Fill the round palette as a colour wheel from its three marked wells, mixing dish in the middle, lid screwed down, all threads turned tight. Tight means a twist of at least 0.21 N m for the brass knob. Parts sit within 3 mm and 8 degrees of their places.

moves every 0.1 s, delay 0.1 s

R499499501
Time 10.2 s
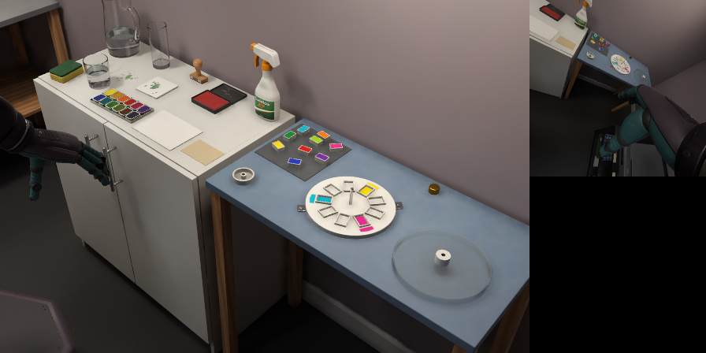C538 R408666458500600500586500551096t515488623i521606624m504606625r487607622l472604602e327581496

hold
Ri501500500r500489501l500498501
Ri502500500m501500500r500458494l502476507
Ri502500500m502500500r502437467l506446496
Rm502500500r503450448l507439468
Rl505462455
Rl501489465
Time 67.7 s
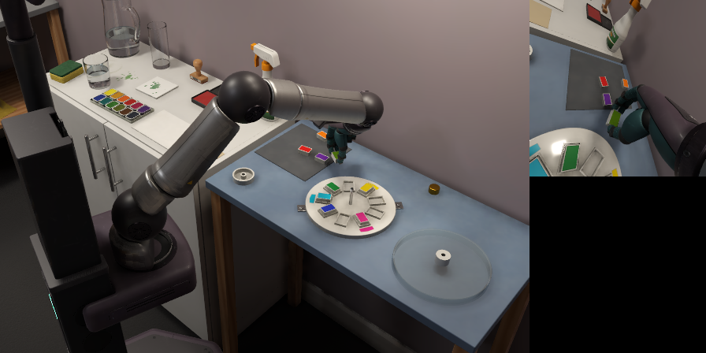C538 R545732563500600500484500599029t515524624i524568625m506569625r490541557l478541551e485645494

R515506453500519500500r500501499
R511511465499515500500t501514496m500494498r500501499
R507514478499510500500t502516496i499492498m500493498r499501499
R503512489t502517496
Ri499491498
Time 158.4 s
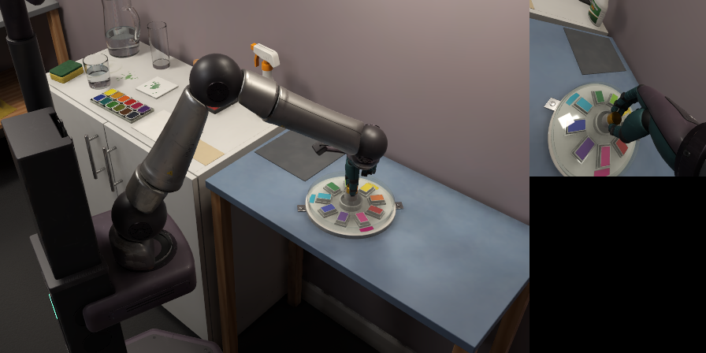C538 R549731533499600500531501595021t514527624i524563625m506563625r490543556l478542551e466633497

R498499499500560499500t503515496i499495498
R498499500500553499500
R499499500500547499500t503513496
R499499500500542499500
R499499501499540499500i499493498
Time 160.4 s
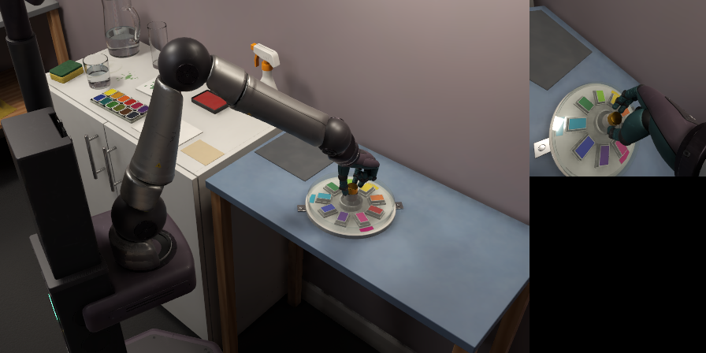C538 R549730533500600499556501583035t515522624i524572625m506572625r490541565l479539559e464633499

R499499498502444500500
R499499498501455501500t500504500i500495500m500495500
R498500498500470501500t500509500
R499500499500482501500t500504500i500495500m500495500
R499500499t500499500i500495500m500495500
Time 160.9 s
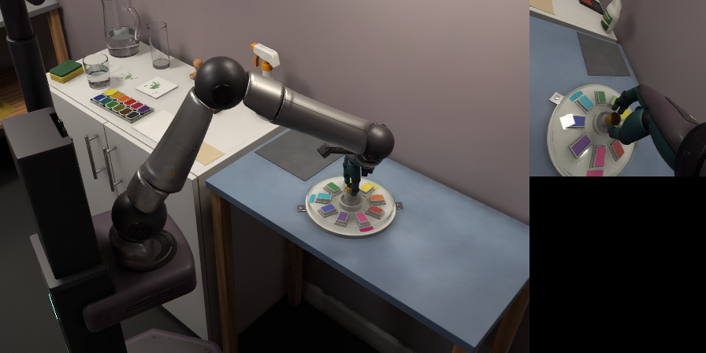C538 R549730533500600500491500600026t515526624i524567625m506567625r490540566l478539560e477640496

Rt500501500i500499500m500499500
Rt501507499i499499499m500498499r500500499l500500499
Rt501510498i499498499r500500497l501500497
Rt501507498i500499499
Rt500507499i500498500m500498499r500500497l501501497
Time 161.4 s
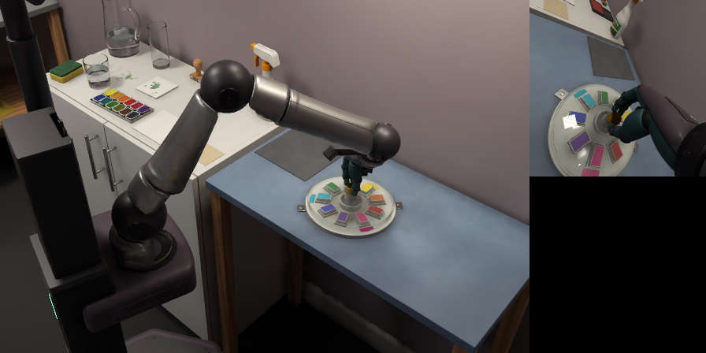C538 R549730533500600500487500599023t515527624i523565625m506565625r490540564l479539558e478640496

R499500500500503500500t501512497i500495499m500495498r500500497l500500498
R499499500500508500500t502519495i499492498m500492497l500500498
R499499500500517500500t502521493i499491497m499491496r500500497l500500498
R499499500500527499500t503524492i498489497m499489496l501501498
R499499500500536499500t504526491i498488497m499488496r499501497l501501498
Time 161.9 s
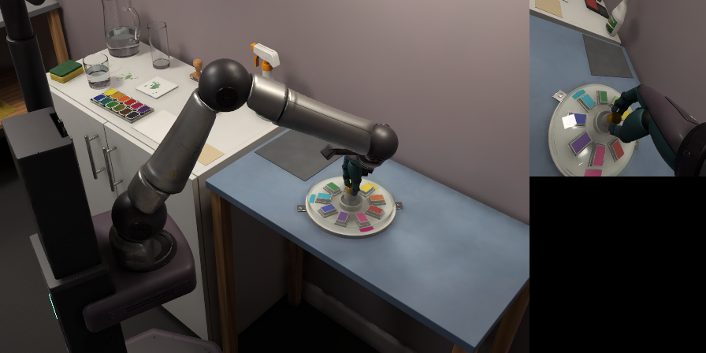C538 R549730532499600500498500600020t514529624i524564625m506564624r491540560l479540554e475638496

R499499500500540499500t504529489i498487496m500487495l500501498
R499499500500542500500
R499499500500542500500r500501499l500501498
R499499500500543500500t505527490i498488496m500488495r500501499l500501499
R499499500500543499500
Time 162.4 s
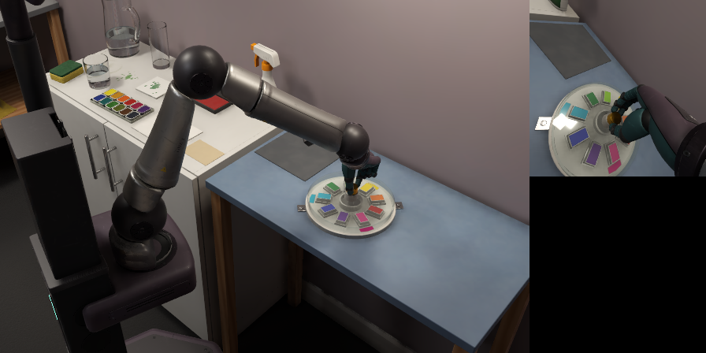C538 R549730533499600500553501585020t513529624i524563625m506564625r490542557l478541551e462632498

R499499500500540499500t506526491i498489496m499488495r500501499
R499499500500533499500t507525491i498490496m499488495
R500499499500524499500t508524492
Ri498492497
Rt511524492
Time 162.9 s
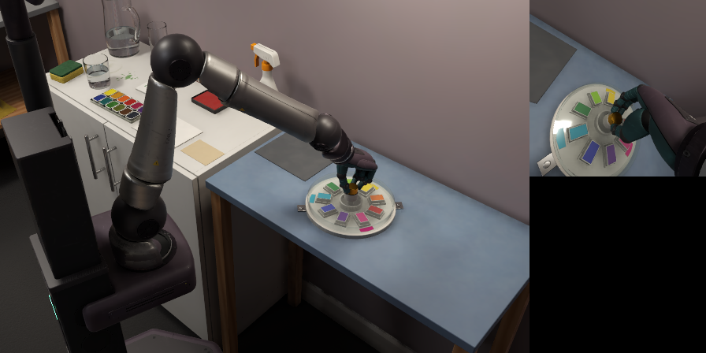C538 R549730533500600500586500551019t510529624i524561624m507565625r490543556l478542551e454630503

hold
hold
R500499498500501500500t513524491m499486494
hold
hold
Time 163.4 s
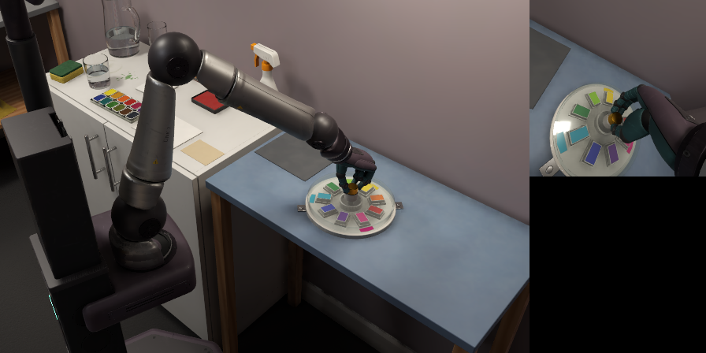C538 R548730533500600500587500549019t517530624i524561624m507566625r490543556l478542551e454630504

R501499498500485500500t505520494i498493498m499488495
R501499498500467500500t500507498i499497499m500495498
R501499498500448500500t497498500i500501500m500501500e533509479
R501499498501438499500t496496500i500503500m500503500
R501498499502437499500t495495500i500504500m500506500
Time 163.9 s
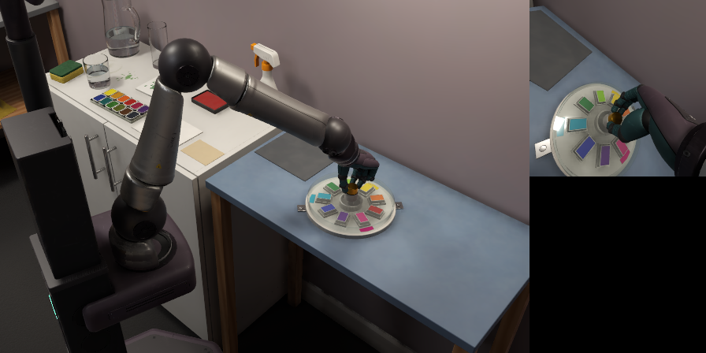C538 R549731533499600498556502583023t517527624i524564624m506567625r490543556l478542551e463632498

R500498499502443500500t498505499i499501500m500498499r500498510l501497508
R499498499502460500500t500517496i499494499m500491497r500498508l501498506
R499499499501476500500t502528491i498488497m499485495r500500503l500499503
Rt502529489i498487496m499487495r500500497l500500498
Ri498487496r500500497l501500498
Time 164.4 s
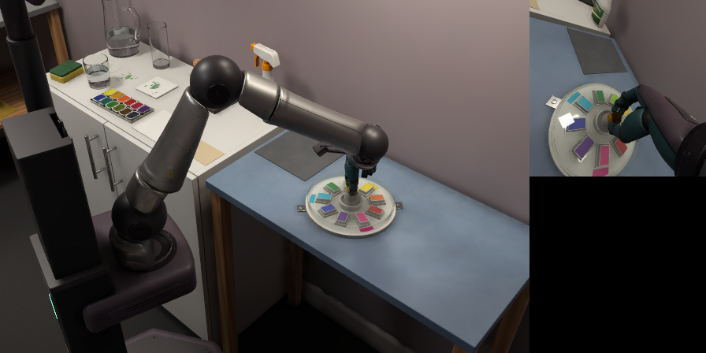C538 R549731532500600499506501600020t517529624i523564625m505564624r490541562l478540556e474637495

Rr500500497l501501498
Rt500527490l501501498
Rr500501497l500500498
R499498501501500500500l500500498
R499498501501505500500
R499499501501512500500t499527490r499501498l500501499
